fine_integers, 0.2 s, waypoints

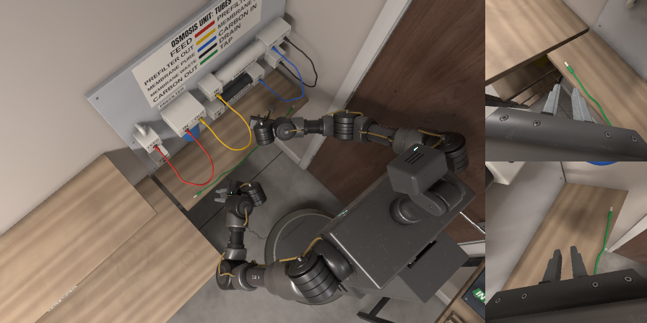R 631 -83 958, 50 -44 -75, -74 -67 -10, 18. L 484 275 938, 53 44 -72, 68 -73 6, 23. Base. Camera 195 398 2321, 23 -20 -95, -64 -77 1
63108,-8323,95792,25027,-11691,10131,1824,48445,27546,93838,-25260,-10291,-10452,2324,0,0,0

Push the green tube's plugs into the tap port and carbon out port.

62844,-9531,93285,24047,-11715,9562,1824,49673,28159,93425,-25201,-9787,-10128,2324,9,0,-2
